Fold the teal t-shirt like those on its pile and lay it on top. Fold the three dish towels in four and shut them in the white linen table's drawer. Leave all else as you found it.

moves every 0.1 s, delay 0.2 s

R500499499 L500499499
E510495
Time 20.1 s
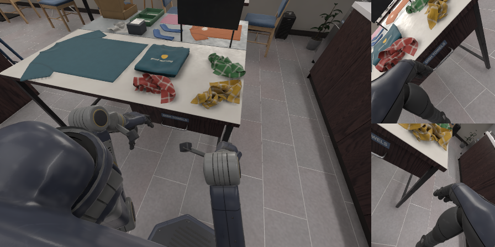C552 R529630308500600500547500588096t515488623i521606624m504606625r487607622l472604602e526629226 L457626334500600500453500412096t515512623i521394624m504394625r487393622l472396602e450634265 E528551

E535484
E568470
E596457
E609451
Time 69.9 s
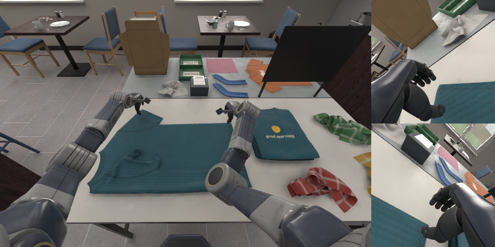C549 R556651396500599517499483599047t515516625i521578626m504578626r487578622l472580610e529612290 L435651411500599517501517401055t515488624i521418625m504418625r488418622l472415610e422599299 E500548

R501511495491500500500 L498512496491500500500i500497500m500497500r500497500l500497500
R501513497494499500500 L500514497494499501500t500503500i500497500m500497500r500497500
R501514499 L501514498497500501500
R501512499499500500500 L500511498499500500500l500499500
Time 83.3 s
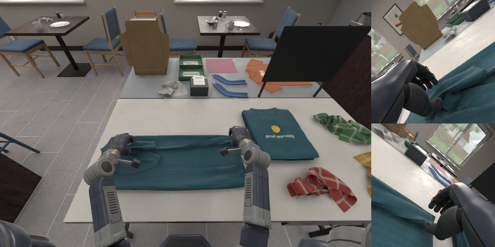C549 R557656364500591541499459591029t515525624i521569625m504569625r488569621l473571610e542635245 L435652349499591542501542409030t515475624i521431626m504431626r488430622l473428609e463634236 E500548

R500498499499500500500 L500499499499500500500
hold
hold
hold
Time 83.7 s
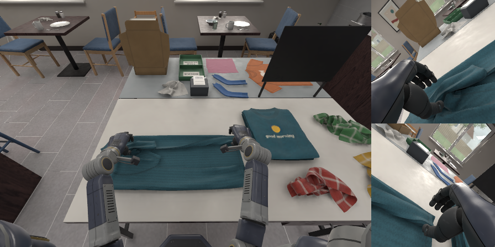C549 R557655364500593537499463593041t515519624i521575625m504575625r488575621l473578610e540634248 L435651349500593538501538407041t515481624i521425626m504425626r488425622l473423609e458635236 E500548

L500499500
R500498501497500500500 L501498504497500499500
R499497504493500500500e480492523 L502499506492500500500e427500505
R498496507489500500500 L502500509488500500500e412491518
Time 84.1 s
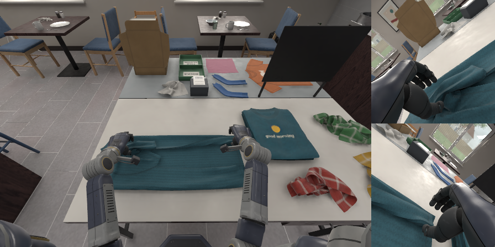C549 R557655364500593537499463593041t515519625i521575625m504575625r488575621l473578610e539634248 L435651349500593537501537407041t515481624i521425626m504425626r488424622l473423609e457635236 E500548

R497495508486500500500 L504497514486500500500e422482536
R499495508484500500500 L505496517485500500500e442478547
R500496508484500500500 L507496516485500499500e460477549
R501497507484500500500 L507496514485500499500
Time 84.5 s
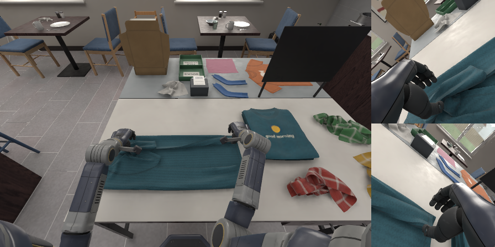C549 R557654366500597522499478597041t515519625i521575625m504575625r488575621l473578610e531629261 L437651353499598521500521402041t515481624i521425626m504425626r488424622l473423609e424632244 E500548

R500498507484500500500 L507497513485500500500
R499498507484500500500 L507498512484500500500
R498499507484500500500 L507499511484500500500
R499503507484500500500 L508504511484500500500
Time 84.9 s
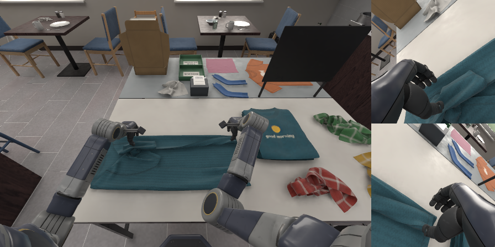C549 R556653369500600497499503600041t515519625i521575625m504575625r488575621l473578610e526620278 L439650359500600498501498400041t515481624i521425626m504425626r488424622l473423609e411621264 E500548

R499507506485500500500 L509510510485500500500
R499510505487500500500 L508512507487500500500
R500510502489500500500 L506511503489500500500
R500506498493500500500 L504506496494500500500
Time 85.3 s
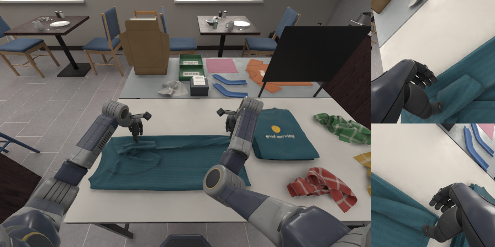C549 R555654371500597475499525597041t515519625i521575625m504575625r488575621l473578610e528611290 L442652363500597476501476403041t515481624i521425626m504425626r488424622l473423609e411611281 E500548

R500502493 L503501489
R500500488 L501500481
R500500485 L501499477
R500500483 L501499473501500500500e494511481
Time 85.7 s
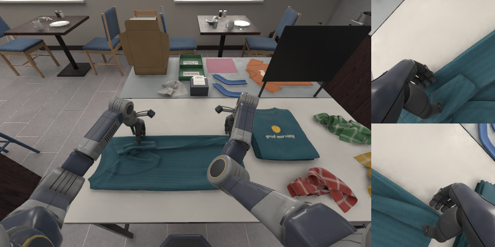C549 R555657370500592462499538592041t515519625i521575625m504575625r488575621l473578610e530608294 L444656362501593463501463407041t515481624i521425626m504425626r488424622l473423609e413610285 E500548

R500500482 L501500470e494512478
R500500480 L502500468e497513476
R500500478 L502499467501500500500e499514474
R501500478 L501499467
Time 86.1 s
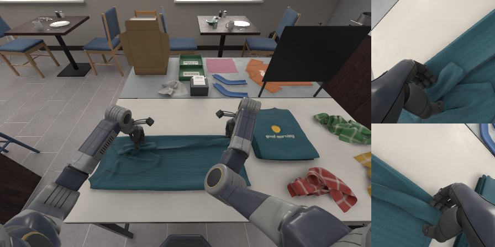C549 R555657364500593462499538593041t515519625i521575625m504575625r488575621l473578610e528612289 L445656351501593464501464407041t515481624i521425626m504425626r488424622l473423609e411615276 E500548

R500500478e494508486 L501499468
R500500479 L501499472
R501500480 L500499475500500501500
R501499483502500500500 L500499479502500501500
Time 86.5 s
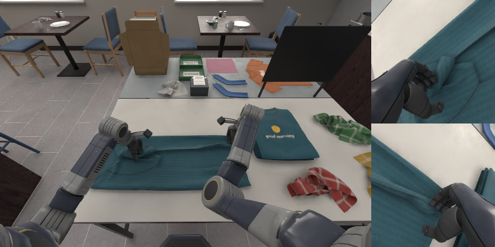C549 R555658355500593463499537593041t515519625i521575625m504575625r488575621l473578610e526617282 L445655337501594465501465406041t515481624i521425626m504425626r488424622l473423609e412622263 E500548

R500497484504500500500 L501497484504500500500
R500492485506500500500 L501491487506500500500
R500485485509500500500 L500484488508500500500
R501478485511500500500 L500478489509500500500e504504485
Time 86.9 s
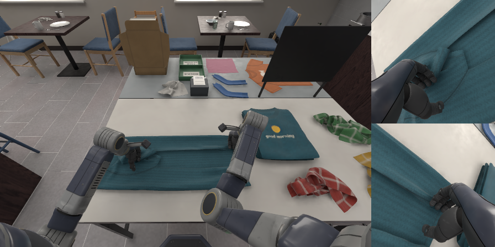C549 R555657347500594466499534594041t515519625i521575625m504575625r488575621l473578610e525622275 L445655328501595469501469405041t515481624i521425626m504425626r488424622l473423609e415627253 E500548

R501475486511500500500 L500475491508500500500
R500478489508500500500 L500478493507500500500
R500484493505500500500 L501484495505501500500
R501492496503500500500 L501492498
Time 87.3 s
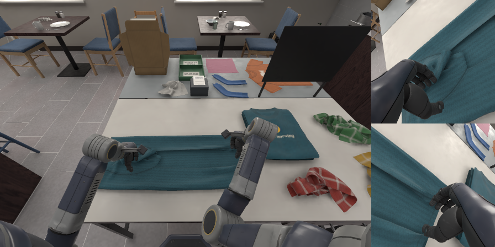C549 R555649342500598481499519598041t515519625i521575625m504575625r488575621l473578610e526626265 L445646325501598481501481402041t515481624i521425626m504425626r488424622l473423609e418629247 E500548

R501497498 L500497499501500500500
hold
R500500499
R500500499
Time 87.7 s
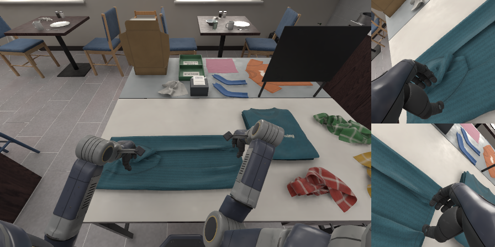C549 R555644340501599486499514599041t515519625i521575625m504575625r488575621l473578610e526627263 L445642324500599486501486401041t515481624i521425626m504425626r488424622l473423609e418629245 E500548

hold
L501500499
R501500499 L501500500
L501500500
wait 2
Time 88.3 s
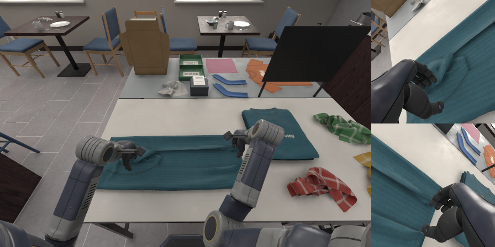C549 R555644340501599486499514599041t515519625i521575625m504575625r488575621l473578610e526627263 L446642324500599486501486401041t515481624i521425626m504425626r488424622l473423609e418629245 E500548

E504507
E515526
E527548
E533557
E526544
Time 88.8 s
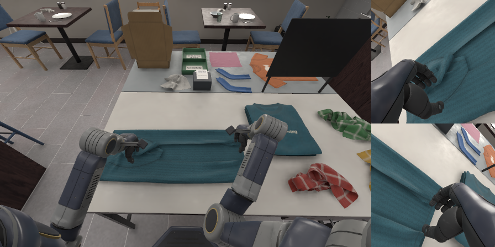C552 R559643339500599486503514599041t515519625i521575625m504575625r488575621l473578610e527626263 L449641327500599486497486401041t515481624i521425626m504425626r488424622l473423609e419628249 E502551

hold
hold
hold
hold
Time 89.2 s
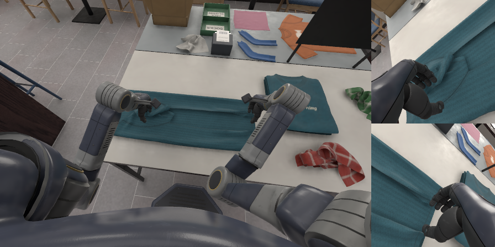C562 R570640335499599486513514598041t515519625i521575625m504575625r488575621l473578610e531623263 L459637334499599486487486402041t515481624i521425626m504425626r488424622l473423609e421625260 E508562

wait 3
B503503492
B510509475
B517515458
R499501503 B522519448
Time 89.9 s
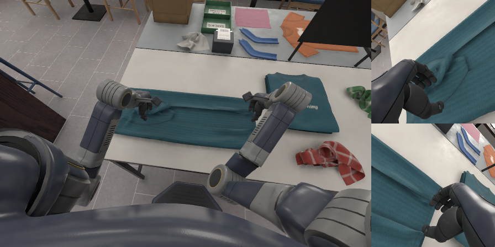C563 R570640335499599486513514598041t515519625i521575625m504575625r488575621l473578610e531623263 L459637335498599487487486402041t515481624i521425626m504425626r488424622l473423609e421625261 E508562

B522520447
B519517455
B512511470
hold
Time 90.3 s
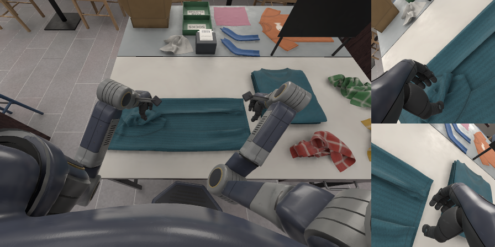C563 R571640335499599486513514598041t515519625i521575625m504575625r488575621l473578610e531622263 L460638334499599486487486402041t515481624i521425626m504425626r488424622l473423609e422624260 E508562

hold
hold
L500500499
hold
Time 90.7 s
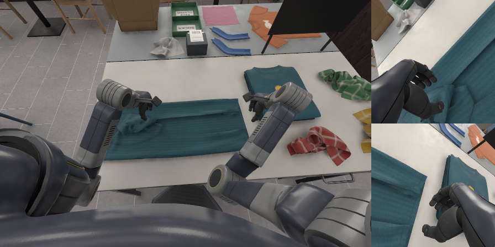C563 R571640335499599486513514598041t515519625i521575625m504575625r488575621l473578610e531623262 L460637334498599486487486402041t515481624i521425626m504425626r488424622l473423609e422625259 E508562

hold
hold
hold
hold
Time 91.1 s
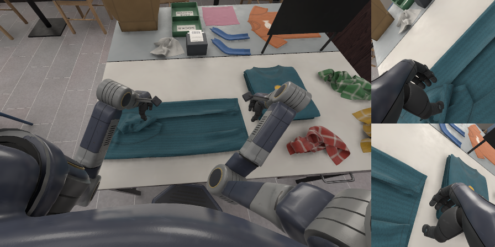C563 R570640335499599486513514598041t515519625i521575625m504575625r488575621l473578610e531622263 L459638334498599486487486402041t515481624i521425626m504425626r488424622l473423609e421625260 E508562

hold
L493500498499497500500t500502500i500498500m500498500r500498500l500498500
L486501497498493500500t500504500i500497500m500497500r500497500l500497500
L479503495497488500500t500505500i500495500m500495500r500495500l500495500
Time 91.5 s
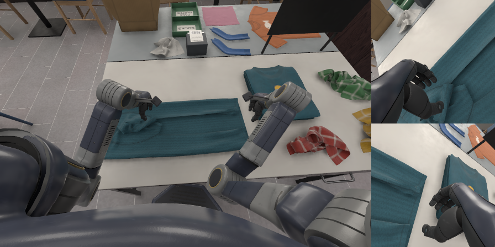C563 R570640335499599486513514598041t515519625i521575625m504575625r488575621l473578610e531622263 L459637334498599486487486402041t515481624i521425626m504425626r488424622l473423609e421625260 E508562

L475505494496485500500i500497500m500497500r500497500l500497500
L477508494496484500500t501506500i500495500m500495500r500495500l500496500
L480511494496484500500t501503500i500497500m500497500r500497500l500497500
L485513495496485500500t500507500i500493500m500493500r500493500l501496500
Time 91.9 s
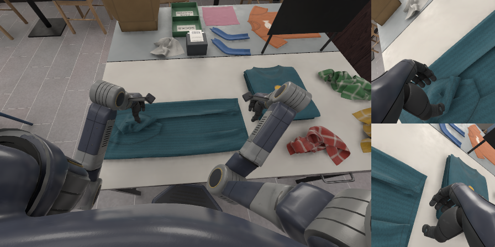C563 R570640335499599486513514598041t515519625i521575625m504575625r488575621l473578610e531622263 L451639333501598482503482402050t514486624i521420626m504420626r487420622l472418609e423626256 E508562

L490514496496485500500t500503500i500497500m500497500r500497500l500497500e507502495
L494518496497489500500t500505500i500495500m500495500r500495500l500495499e510503493
L498521496498493500500
L500518495l500497500
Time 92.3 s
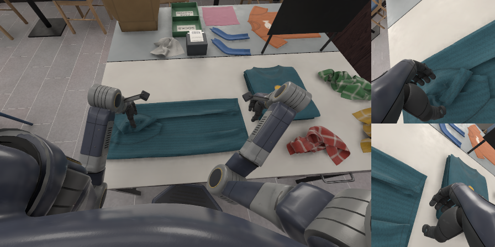C563 R570640335499599486513514598041t515519625i521575625m504575625r488575621l473578610e531622263 L444645331507597477526476407062t515492624i521415626m504414626r487414622l473413609e428627253 E508562

L501512493e522504487
L503505489e504500487
L505500485e471492487
L506500478e444482487
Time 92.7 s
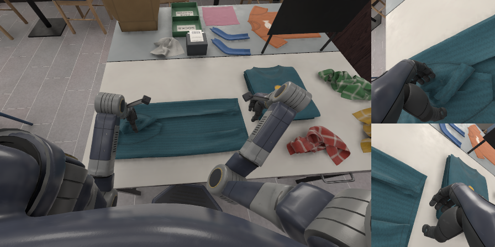C563 R570640335499599486513514598041t515519625i521575625m504575625r488575621l473578610e531622263 L444652329509597475532474409067t515494624i521412626m504412626r487411622l472409609e437630247 E508562

L508501472e436475489
L511501469e443471492
L513500468e454471495
L514500469e464474499
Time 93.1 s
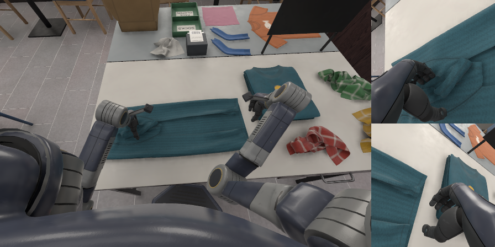C563 R570640335499599486513514598041t515519625i521575625m504575625r488575621l473578610e531622263 L446653320508597476532475409068t515494624i521412626m504411626r487411622l472409609e417622242 E508562

L514500471e471477504
L513499476e478482509
L512499482e485488513
L513498488501502500500e490492514
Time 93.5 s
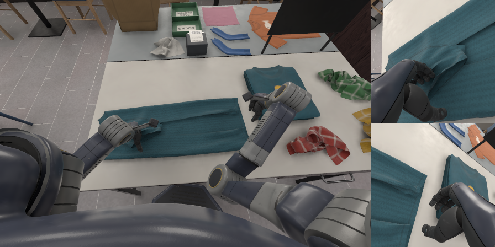C563 R571640335499599486513514598041t515519625i521575625m504575625r488575621l473578610e531622263 L452653307508597476532475409068t515494624i521412626m504411626r487411622l472409609e400611241 E508562

L514496493504506501500e493494514
L514491496506509501500e492493518
L515485496506510501500e491491525
L516480497506510501500e494492530
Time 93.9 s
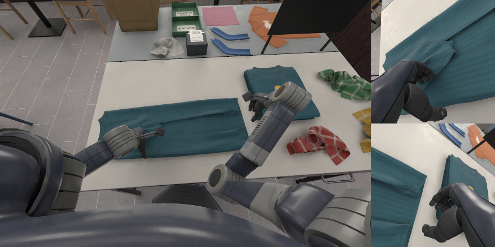C563 R571640335499599486513514598041t515519625i521575625m504575625r488575621l473578610e531622263 L458652301507597478528477407068t515494624i521412626m504411626r487411622l472409609e395606247 E508562

L517477498507510501500e501498527
L514479498506509502500e505504518
L511484498504507501500e507505512
L507491499
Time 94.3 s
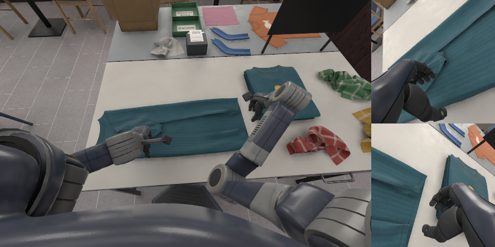C563 R571640335499599486513514598041t515519625i521575625m504575625r488575621l473578610e531622263 L464644301502599487514487402068t515494624i521412626m504411626r487411622l472409609e392603258 E508562

L503497499501501500500
L500499499
hold
Rt500499500i500501500m500501500r500501500
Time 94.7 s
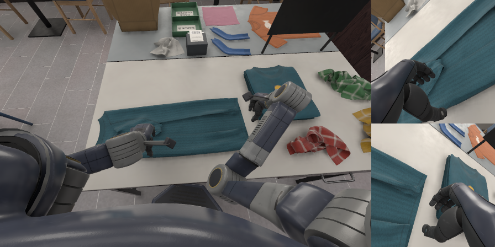C563 R570640335499599486513514598041t515519625i521575625m504575625r488575621l473578610e531622263 L467640301501600491508491401068t515494624i521412626m504411626r487411622l472409609e394605262 E508562

R500500498501497500500 L501499504500503500500
R501499496501494500500t500498500i500502500m500502500r500502500l500502500 L502498511501506500500
R501499494501489501500 L504497519501509500500
R501500493502485501500t500498500i500502500m500502500r500502500l500502500 L506497525501512500500
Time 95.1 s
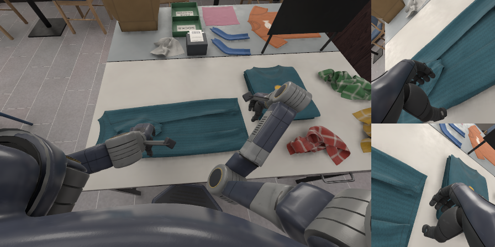C563 R570640335499599486512514598042t515518625i521576625m504576625r488576621l473578610e531623263 L467639302501600491506491401068t515494624i521412626m504411626r487411622l472409609e394604262 E508562

R501501492503484501500t500498500r500502500l500502500 L508497528502514499500
R501501492503484501500t500498500i500502500m500502500r500502500 L510497528502515499500
R500500492502484501500t500498500i500502500m500502500r500502500l500502500 L512497526502514499500
R500500492502484501500t500498500i500502500 L514497526502514499500i500501500m500501500
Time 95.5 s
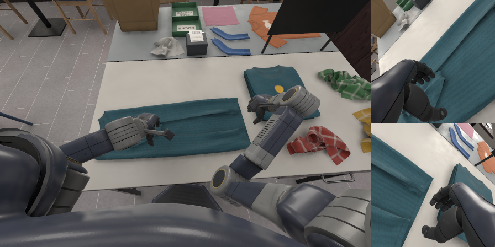C563 R571640333500599489491511599046t515516625i521578625m504578625r487578621l472580610e534624262 L469638312500600493488493401068t515494624i521412626m504411626r487411622l472409609e393603265 E508562

R500501492502484501500t501497500i500502500m500502500r500502500l500502499 L515498525502514499500
R501502492502484501500i500502500r500502500 L516498524502514499500
R501502492502484501500t500497500i500503500m500503500r500503500l500503500 L518498522502514499500
R500501492502484501500t500498500i500502500e503498506 L520499521502514499500e506490526
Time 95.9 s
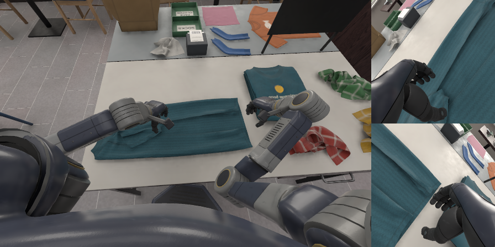C563 R571640330501600493467507594051t515514625i521580625m504580625r487580621l472582610e537625262 L475638325499600495467495406067t515494624i521412626m504412626r487411622l472409609e394600274 E508562

R500501492502484502500t500498500i500502500m500503500r500502500l500502500 L521499520502514499500
R500502492502484502500t500498500i500502500r500502500l500502500 L521499519502514500500
R501502492502484501500t500497500i500503500m500502500r500503500l500502500 L521499517502514500500
R501502492502484501500m500502500l500502500 L522499515502514499500
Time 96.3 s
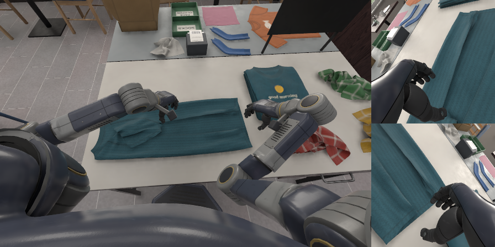C563 R571641327501600496448504585056t515511625i521582625m504582625r487583621l472585609e539625264 L482637334499600497449497414067t515494624i521412626m504412626r487411622l472409609e397596286 E508562

R500501493502484501500t500498500 L523500514501514499500
R499501493502484501500i500501500r500501500l500501500e510500503 L524500513501513499500
R500502494501485501500e522506492 L526501512501513500500
R500503493500486501500t500499500i500501500m500501500r500501500e533509483 L528501511500513500500
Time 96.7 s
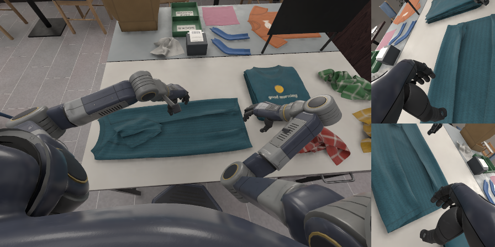C563 R571642324500600499428501569061t515509625i521585625m504585625r487586621l472588609e542624265 L492637341499600499432499427067t515494624i521412626m504412626r487411622l472409609e402592296 E508562

R498504492500487501500e534508481 L532503511500512500500
R497504493500486501500l501501500e530505484 L535504512501512500500
R496504493501486501500e528502487 L537506511500512500500
R495504493501486501500t500499500i500501500m500501500r500501500e525501489 L539507512500512500500
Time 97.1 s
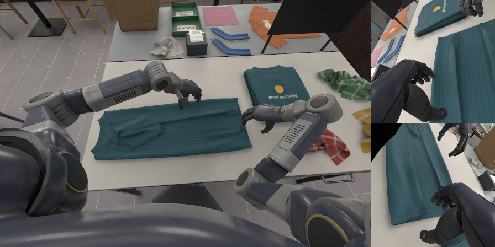C563 R570643321499600500413499549063t515508625i521586625m504586625r487587621l472588609e554627259 L506638348499600499417499444067t515494624i521412626m504412626r487411622l472409609e411589306 E508562

R495505493500486501500e523499492 L541508511500513500500
R495505493500486501500e521498494 L543508510500513499500
R495505493500485501500e519497495 L545509509501513499500
R494505493500485501500t500499500e518497496 L547510508501512500500
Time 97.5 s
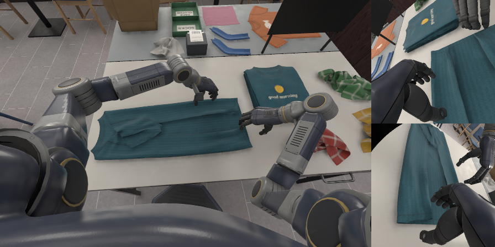C563 R568645318497600500404497529065t515507625i521587625m504587625r487587621l473590609e565628254 L523642354498600499408498461067t515494624i521412626m504412626r487411622l472409609e427587316 E508562

R494505494501486501500e517497497 L549511508501512500500
R494506494501486501500e516496498 L550511507501513500500
R494505494500488501500e513496499 L542509505500511500500
R495503495500491501500e510497500 L532507503500508500500
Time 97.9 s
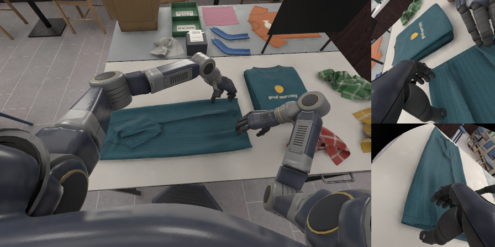C563 R566648316496600500401496510065t515507625i521587625m504587625r487587621l473589609e573627252 L541646358498600499403498477067t515494624i521412626m504412626r487411622l472409609e451586320 E508562

R496501497500495500500 L518504501
R498500498500498500500 L505501499501501500500
hold
hold
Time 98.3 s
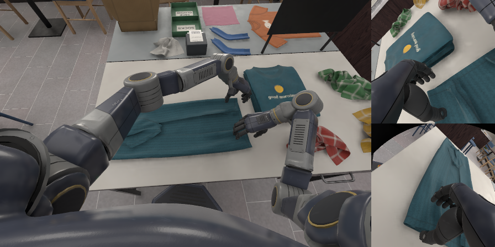C563 R563650314495600500400495493066t515506625i521587625m504587625r487587621l473589609e576626251 L559650360498600499400497492067t515494624i521412626m504412626r487411622l472409609e471584317 E508562

hold
hold
R499499500 L498499499
L497499499
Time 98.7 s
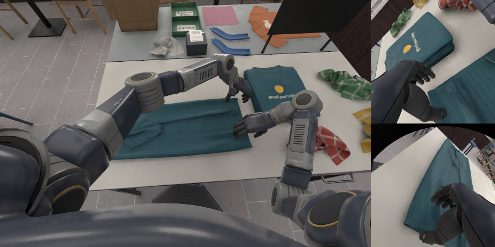C563 R564650314495600500400495493066t515506625i521587625m504587625r487587621l473589609e576626251 L559650360498600500400498492067t515494624i521412626m504412626r487411622l472409609e472584317 E508562

R498499500
hold
R499499499
hold
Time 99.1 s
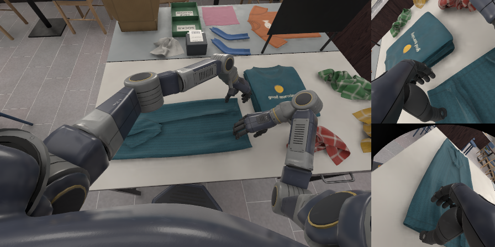C563 R563650314495600500400495493066t515506625i521587625m504587625r487587621l473589609e576626251 L559650360498600500400498492067t515494624i521412626m504412626r487411622l472409609e471584317 E508562

R499500499
R499502499 L499502499
R499505499 L499505499
R498508499 L499508498
R498510499 L499509498
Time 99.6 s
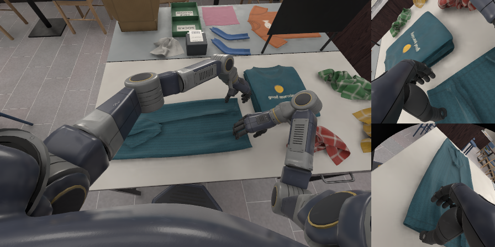C563 R563650314495600500400495493066t515506625i521587625m504587625r487587621l473589609e576626251 L559651360497600500400497492067t515494624i521412626m504412626r487411622l472409609e472584317 E508562

R499511499 L499510499
R499510499 L499510499
R499510499 L499510499
R499509499 L499509499
